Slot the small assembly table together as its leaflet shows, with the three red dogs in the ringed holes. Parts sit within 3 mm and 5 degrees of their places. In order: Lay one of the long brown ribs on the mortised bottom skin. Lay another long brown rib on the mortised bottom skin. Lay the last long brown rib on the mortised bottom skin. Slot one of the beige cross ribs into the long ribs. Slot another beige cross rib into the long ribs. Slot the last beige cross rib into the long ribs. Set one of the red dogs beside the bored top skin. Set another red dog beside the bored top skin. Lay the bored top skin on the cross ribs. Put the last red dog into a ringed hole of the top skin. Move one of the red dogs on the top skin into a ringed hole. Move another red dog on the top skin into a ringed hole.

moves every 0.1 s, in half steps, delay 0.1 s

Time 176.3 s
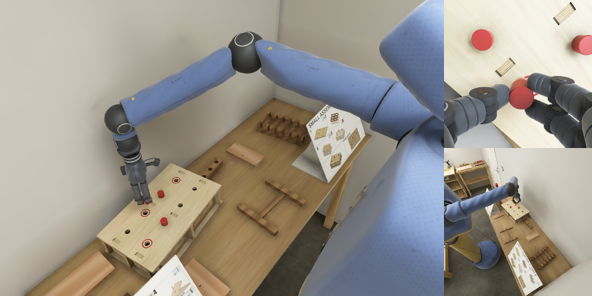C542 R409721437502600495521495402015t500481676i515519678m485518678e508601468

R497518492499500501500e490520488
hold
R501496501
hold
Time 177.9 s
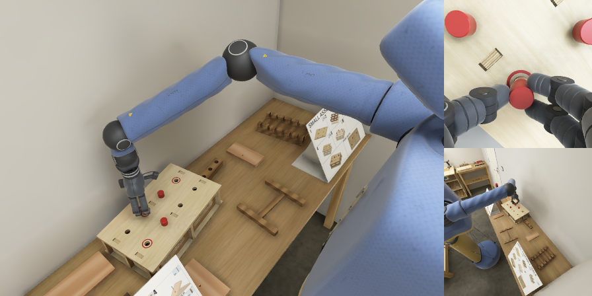C542 R408729433499600501521502402015t500481676i515519678m485518678e505604464

R501512496
R501514496
R501516499
R500514497
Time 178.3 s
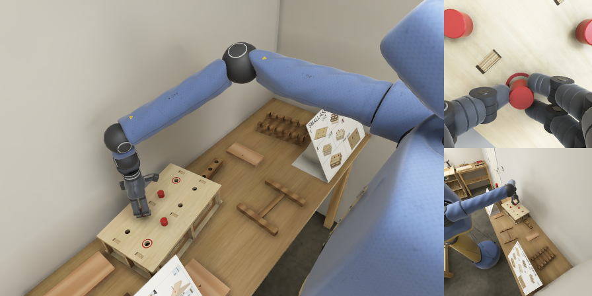C542 R408732433499600501521502402015t500481676i515518678m485518678e505606464

R500506497
hold
hold
Rt500504499i500496499m500496499
R501496499t500499500i500499500m500499500
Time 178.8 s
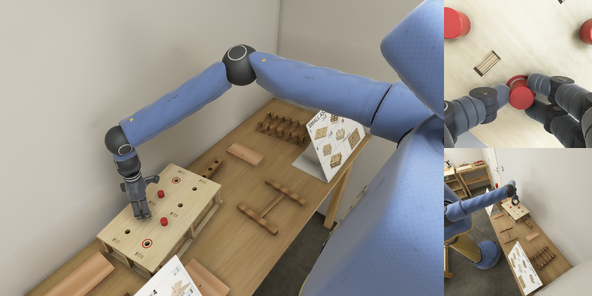C542 R408734433499600501521501402015t500481676i515518678m485518678e505607464

Rt500498500i500502500m500502500
R500496497t500498500i500503500m500503500
R500492497t500497500i500504500m500504500
R500488497t500492500i500508500m500508500
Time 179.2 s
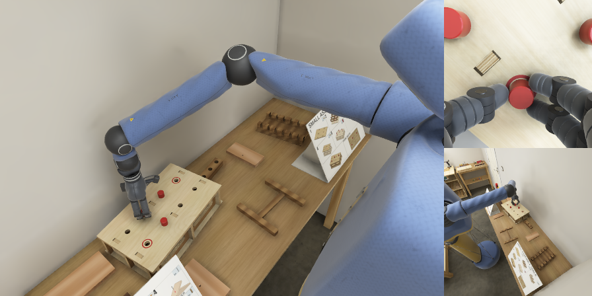C542 R408734433499600501521501402020t500479676i515521678m485521678e505607464

R501476499t500490500i500510500m500510500
R504464501
R512450517t500495501
R521446533496500499500e522464523
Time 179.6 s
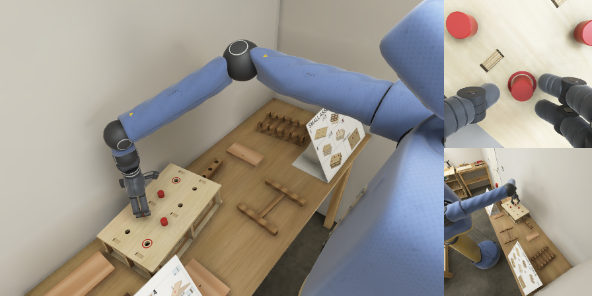C542 R408728434499600501521502402039t500469676i515531678m485530678e506604465

R531454551494500497500e534472537
R540468565494500497500e540484543
R539476567493500496500e538492541
R534484560e534496534
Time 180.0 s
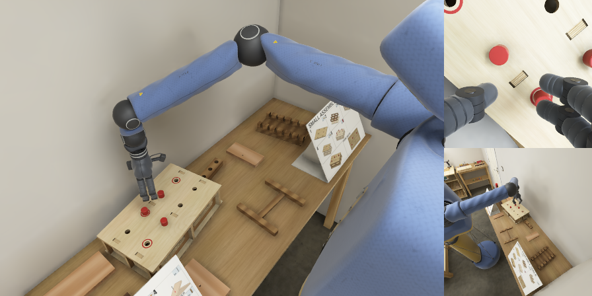C542 R416719447500600498521498402042t500467677i515531678m485531678e514597474

R524498539497500497500
R513514518
R503508506
R501502499500500500500
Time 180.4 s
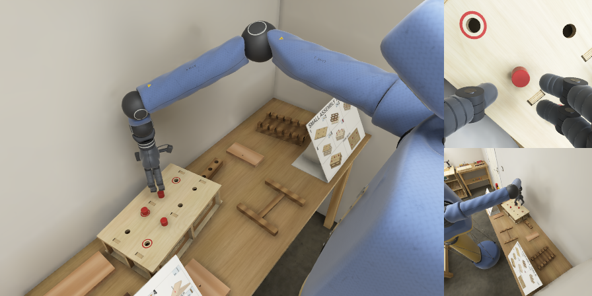C542 R420720455502600495521495402042t500467677i515531678m485531678e519597480

hold
hold
R498516496
R497534494
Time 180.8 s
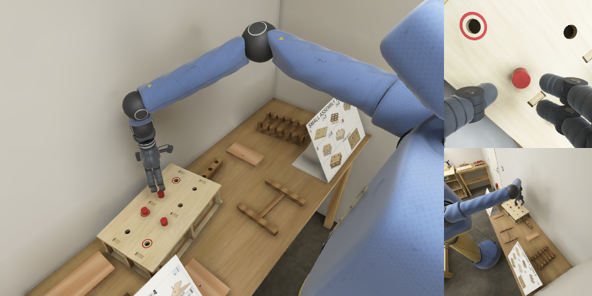C542 R420720455501600495521495402042t500467677i515531678m485531678e520597480

R498544496500502500500
R500544497
R501542496e490528493
R501532496
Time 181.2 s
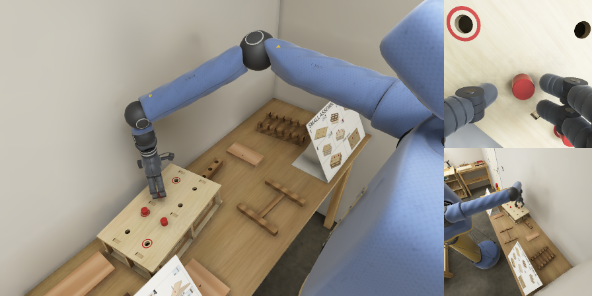C542 R420731455502600495521494402042t500467677i515531678m485531678e518604479

R501516496
hold
R500502497
hold
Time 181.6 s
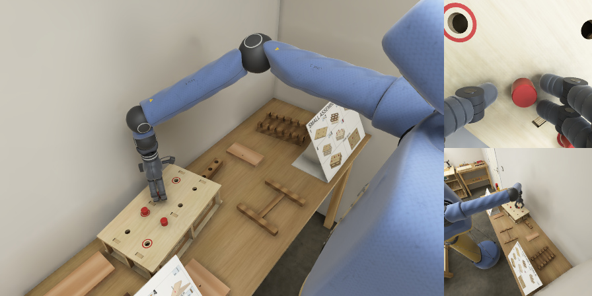C542 R420734455501600495521495402042t500467677i515531678m485531678e517605479

Rt500504500i500496500m500496500
Rt500512500i500488500m500488500
Rt500512500i500488500m500488500
Rt500508500i500493500m500493500
Rt500499499i500500499m500502499
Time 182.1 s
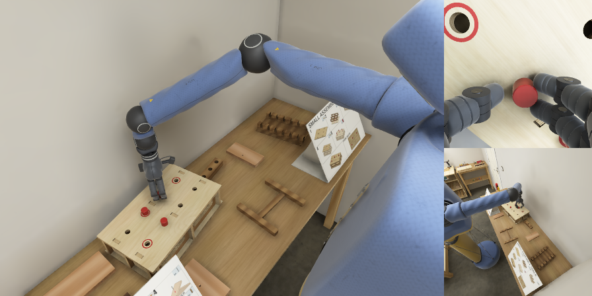C542 R420734455501600496520495402025t500476677i515524679m485522678e517605479

Rt500501498i500498498m500500498
Rt500505497i500494497m500496498
Rm500495498
Rt500507498i500492498m500494499
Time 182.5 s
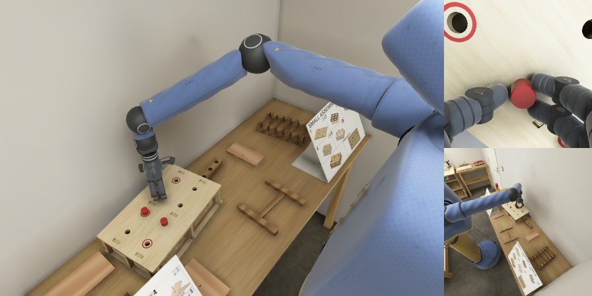C542 R420734454501600495521495402020t500479675i515522677m485521677e517606479

Rt500506499i500492498m500495499
R500492497m500495499
R500476497i500492498m500495499
R500456500
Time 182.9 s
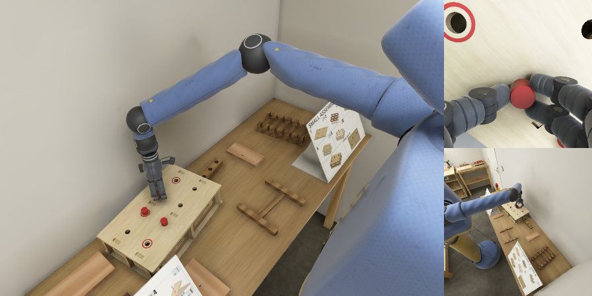C542 R420734454502600495521495402016t500482675i515521677m485518677e518606479

R506436508t500507498i500492498m500495499
R516430521t500506498i500493498m500496499
R531452546t500507498i500492498
R546482568t500507497e544482535
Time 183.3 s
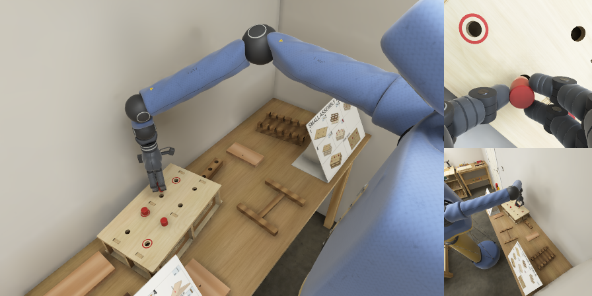C542 R422720458501600495521495402015t500481675i515520677m485518677e524597484

R549500573499498499500t500509497i500491497m500494498e544492535
R542508567
R527520542t500505498i500494498m500497499
R513528515501500499500
